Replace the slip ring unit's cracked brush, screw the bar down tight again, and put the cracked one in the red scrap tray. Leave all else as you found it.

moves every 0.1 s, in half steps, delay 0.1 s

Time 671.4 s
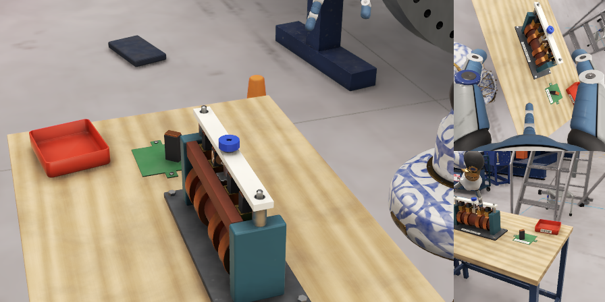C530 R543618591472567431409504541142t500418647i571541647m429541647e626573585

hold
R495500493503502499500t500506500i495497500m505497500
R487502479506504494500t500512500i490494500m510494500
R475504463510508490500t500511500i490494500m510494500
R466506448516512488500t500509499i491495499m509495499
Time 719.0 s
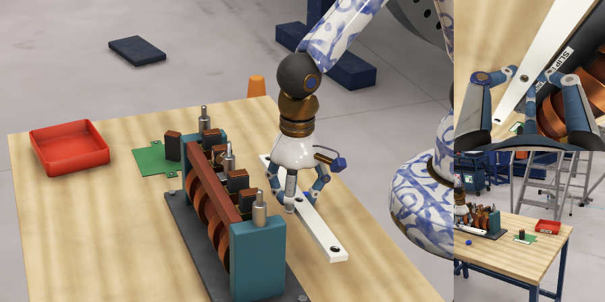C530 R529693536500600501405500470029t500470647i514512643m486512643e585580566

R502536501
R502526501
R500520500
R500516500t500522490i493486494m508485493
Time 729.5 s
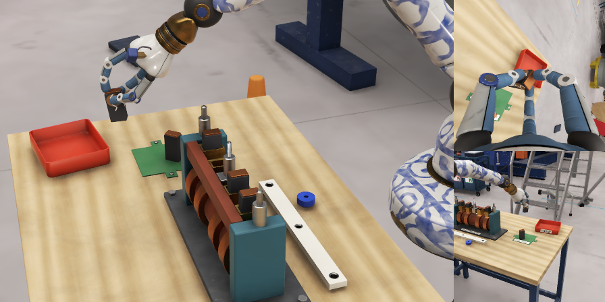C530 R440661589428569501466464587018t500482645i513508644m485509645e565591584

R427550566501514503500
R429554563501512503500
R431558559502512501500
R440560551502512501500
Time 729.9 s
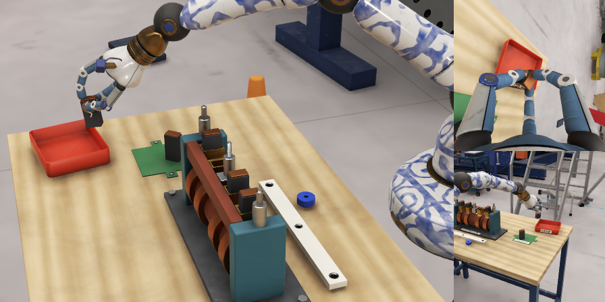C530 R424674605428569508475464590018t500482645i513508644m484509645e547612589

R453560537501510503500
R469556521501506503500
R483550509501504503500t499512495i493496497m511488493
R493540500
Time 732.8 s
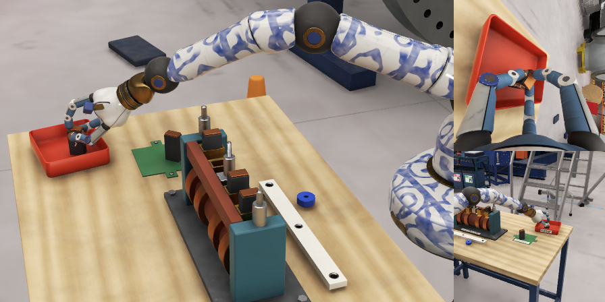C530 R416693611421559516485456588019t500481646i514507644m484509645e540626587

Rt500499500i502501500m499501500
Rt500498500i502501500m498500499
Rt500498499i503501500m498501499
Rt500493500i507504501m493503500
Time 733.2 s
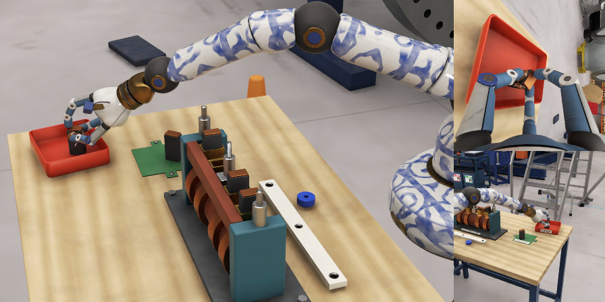C530 R416693611421559516485456588023t500479646i516509644m482510645e540626587

Ri507504501m494503501
Rt500495501i506504502
hold
Ri502502501m499501501
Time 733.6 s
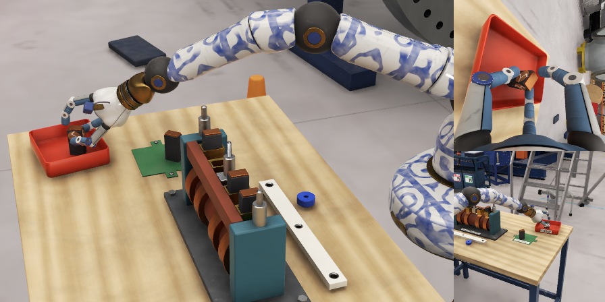C530 R416693611421559516485456588038t500472646i523513646m476513646e540626587

Rt500499500m499501501
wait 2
R504494500
R513484498
R521474496
R526464494
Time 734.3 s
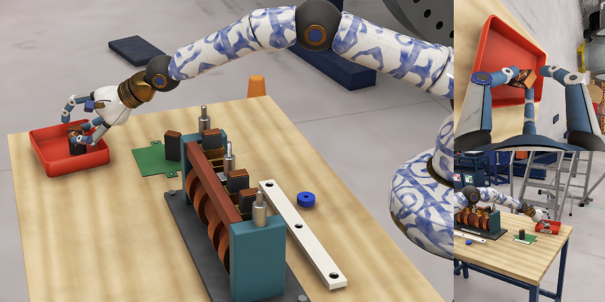C530 R417692611421558516485456588040t500472646i524514647m475514647e541624587

R534460494500502500500
R542460492498506499500
R557464489498508496500
R576470488498512496500
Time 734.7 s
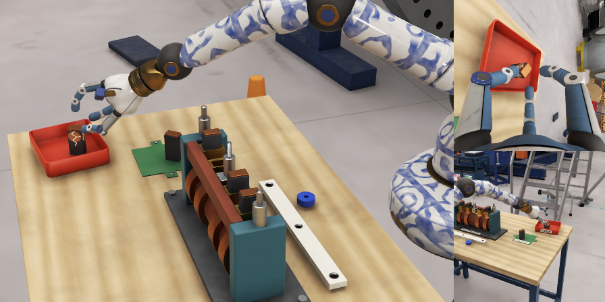C530 R424684610421558517487456589040t500472646i524514647m475514647e546613584

R591476486496514495500
R601484482496514495500
R605490482496514495500
R607496483496516495500
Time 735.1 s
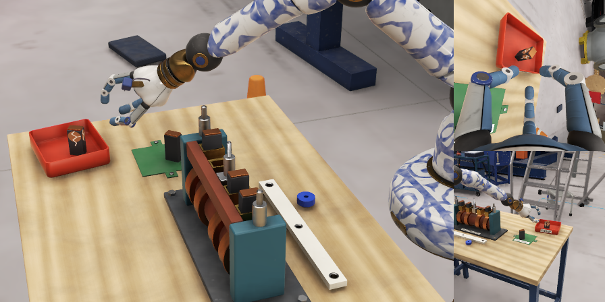C530 R445679606424561523494458591040t500472646i524514647m475514647e561595572

R604502484496516495500
R600508484497514494500
R587514486497514494500
R572520488498512496500
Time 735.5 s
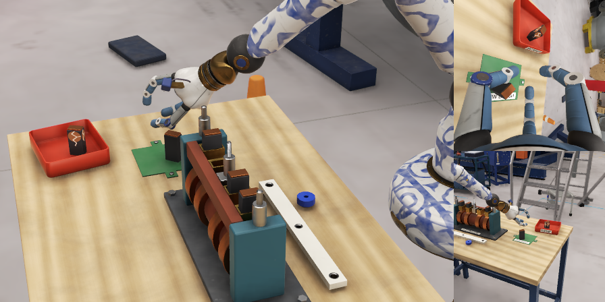C530 R464679603428563528502461592040t500472646i524514647m475514647e570588565

R552524491498510496500
R533526496
R515520497499504497500
R504510500
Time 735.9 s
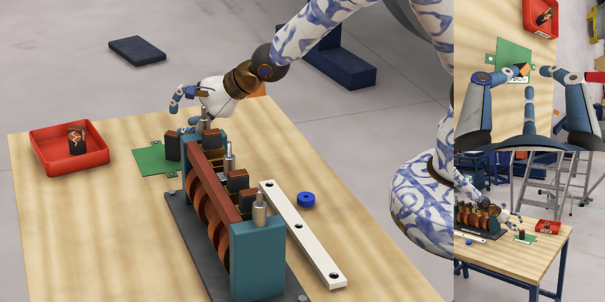C530 R477684602431565532507462592040t500472646i524514647m475514647e574587559

hold
hold
R500500500
R496504502
R490512506
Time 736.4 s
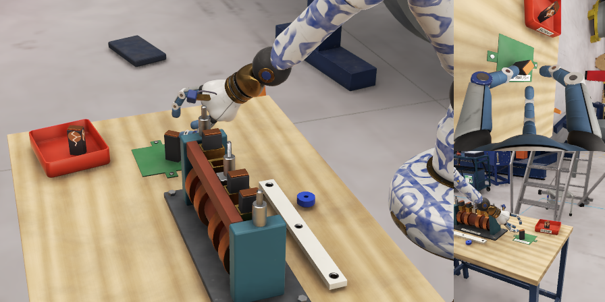C530 R477685602432566532508462592040t500472646i524514647m475514647e574587558

R483520509
R478524510
R480524511
R481520510
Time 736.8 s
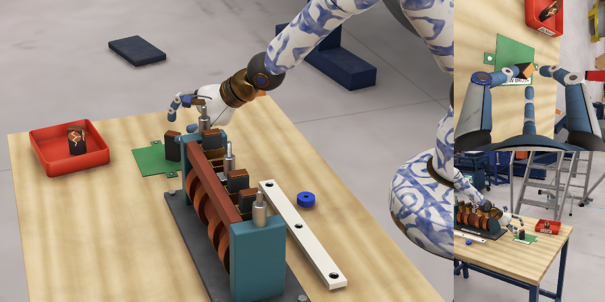C530 R474689603432566533508462592040t500472646i524514647m475514647e569590560

R484518507
R484516507
R490514506
R495506501
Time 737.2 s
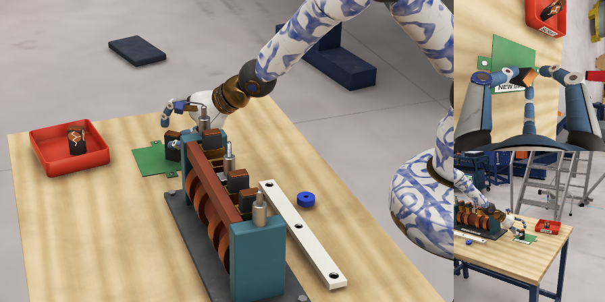C530 R470693605432566533508462592040t500472646i524514647m475514647e565593561

hold
hold
Rt500505500i495497500m505497500
Rt500510500i491494500m510494500
Rt500502500i497498499m503498499
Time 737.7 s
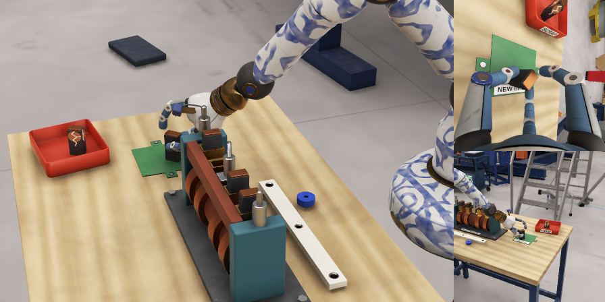C530 R469694605432566532508462592038t500473646i523514647m476514647e564594562

Rt500506498i491495496m509495496
Rt500504500i499500500m503498500
Rt500503501i502501501
Rt500500499i498499500m501499500
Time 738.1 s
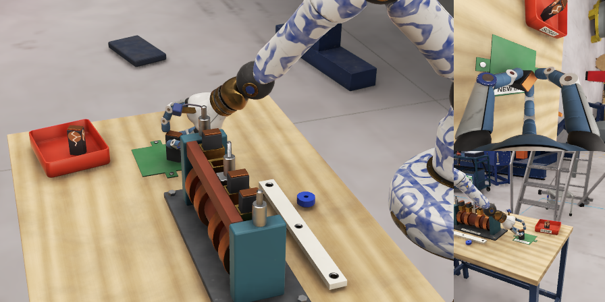C530 R469694605432566532508462592023t500480646i517510645m484509645e564594562

R499500502t500505497i491494496m508495495
Rt500507496i489494495m509494494
Ri492495496
hold
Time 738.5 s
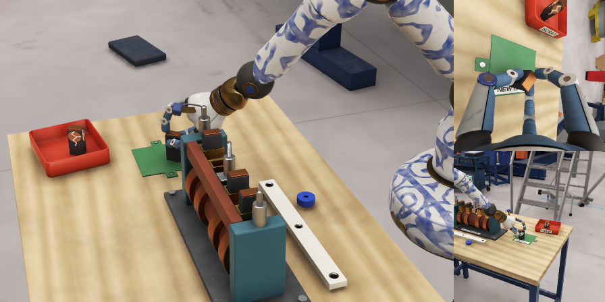C530 R469694605432566532508462592021t500480645i516509645m485509645e564594562

hold
R500486500m507495496
R500472500
R503458499502496501500i494497497m507494496
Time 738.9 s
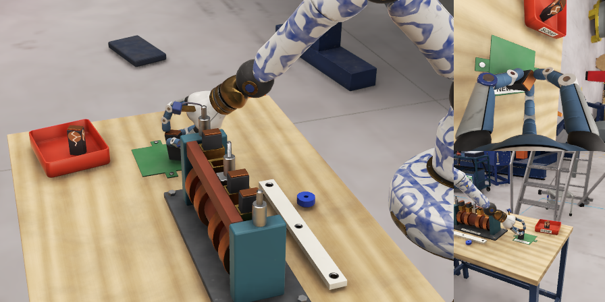C530 R469691606432566532508462592019t500480645i515508645m486509645e565592562

R503448499500494500500
R503434495500490500500t500508497i493497497m509493495
R505420491500486500500t500509496i492496496m510492494
R509408484500482500500t500510495i491495495m512491493
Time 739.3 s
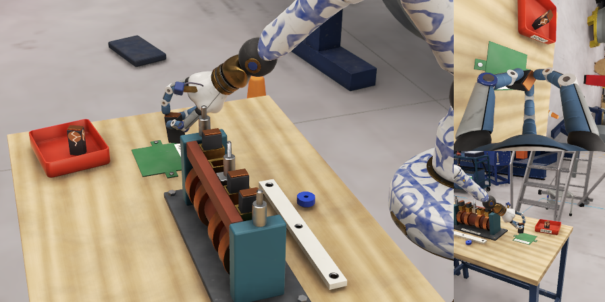C530 R470678604430565528501462593019t500481645i514508645m486508645e574585566

R511400476500482500500
R516400465500480500500
R518404457500480500500i492495496
R523410449500480500500
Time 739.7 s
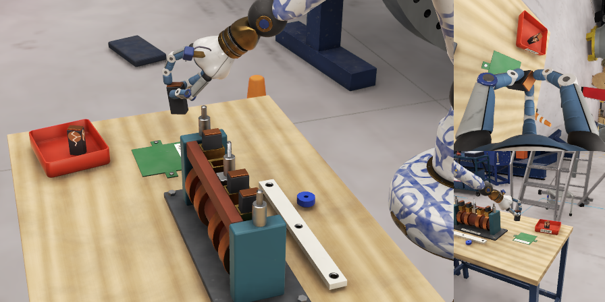C530 R472660598427565519490462592018t500481645i514508644m486508645e585579570

R524418438500480500500
R528424431500480500500m511490492
R530430427498480499500
R532438421498480499500
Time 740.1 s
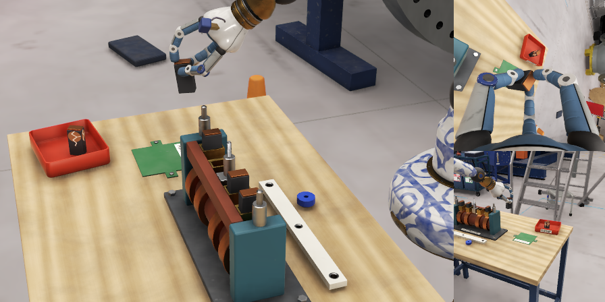C530 R478643585425565508476462589018t500481645i514508644m486508644e600574573

R534446413500480500500
R537458408500480500500
R538470406498480499500
R537484404498480499500t500511495i493496497m510490493
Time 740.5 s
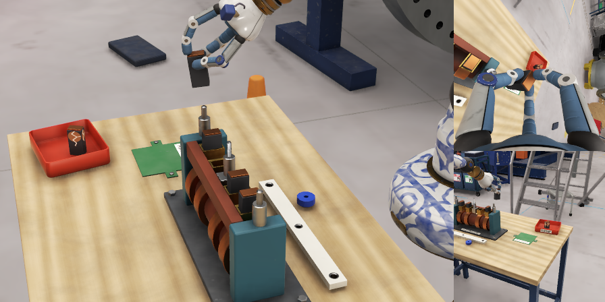C530 R486632564424565495462462584018t500480645i514508644m486508644e612572578

R537498404500480500500
R537518408500482500500
R532536417500482500500
R525556436498482499500
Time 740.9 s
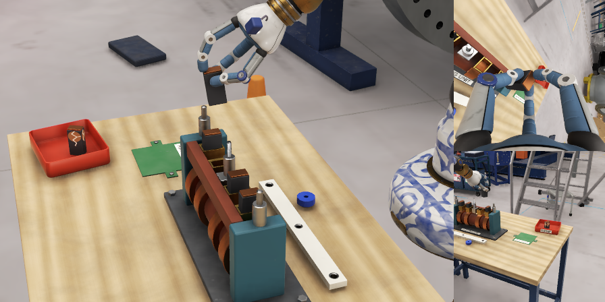C530 R493633546425565487453462579018t500480645i514508645m485508644e615572578

R517566454498482499500t499510496i495498498m509490494
R511566474500486500500t499511495i493497497m511489492
R505558487500490500500t499511495
R505546496t499510496i497498499m509490494
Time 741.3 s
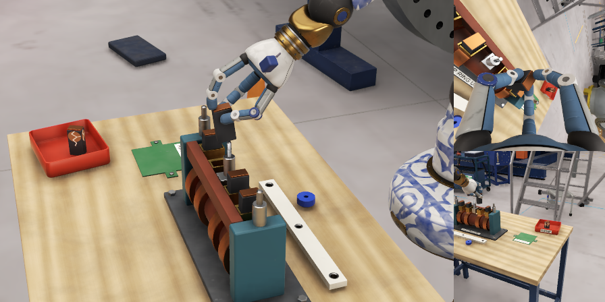C530 R496647538427565479444462574019t500480645i513508645m485507644e613572576

R502530501t499508497i500499500m507492495
R502514501t499508497
Rt499508496
hold
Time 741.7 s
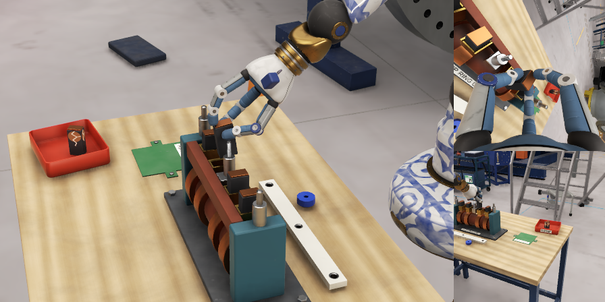C530 R497652538428565478443462573019t500480645i515508645m485507644e610572574

hold
hold
R500500500500498500500
R499502497498498503500
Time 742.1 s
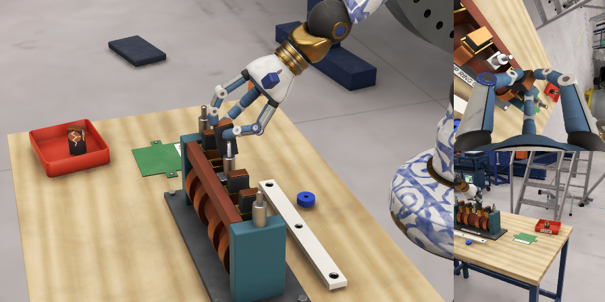C530 R497652538428565477443462573019t500480645i515508645m485508644e610572574

R497504501497500510500
R497504505496500511500
R499506502495496513500
R498508499493494517500
